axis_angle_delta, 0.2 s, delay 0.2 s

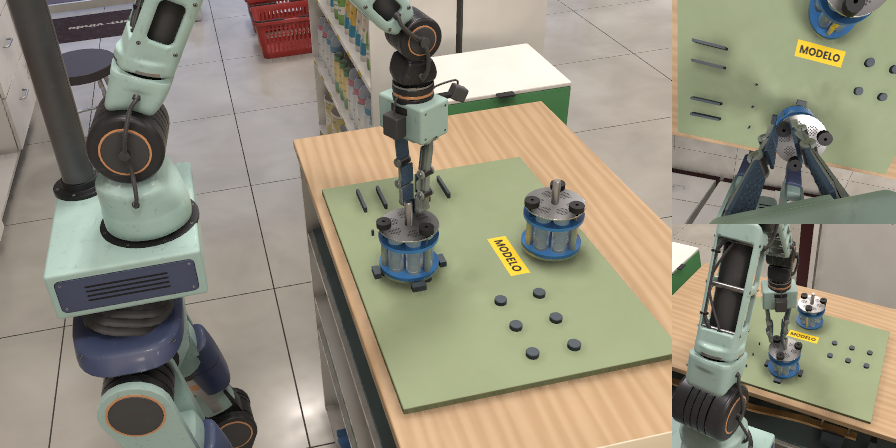R 454 21 134, 0 0 -100, 47 -88 0, 23. Base. Camera 148 -1032 832, 13 82 -56, 98 -20 -7

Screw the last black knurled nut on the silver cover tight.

position: 0.1 0.0 0.0; rotation: 0.00 0.00 1.00 19.2; gripper: 3.8
base: 0.0 0.0 0.0
